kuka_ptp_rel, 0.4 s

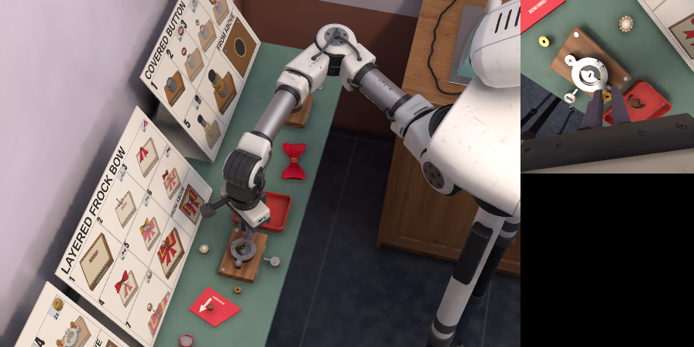R joints 21 96 -90 120 -85 87 -156, 566 266 64, 0 -1 -100, 96 -26 0, 14. Torso joints 631. Base. Camera -22 979 1550, 36 -46 -81, -81 -59 -2

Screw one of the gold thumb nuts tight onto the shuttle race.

PTP_REL {A1 -0.05, A2 -0.13, A3 -0.26, A4 -0.03, A5 -0.23, A6 -0.16, A7 0.01}
GRIP(0.1)
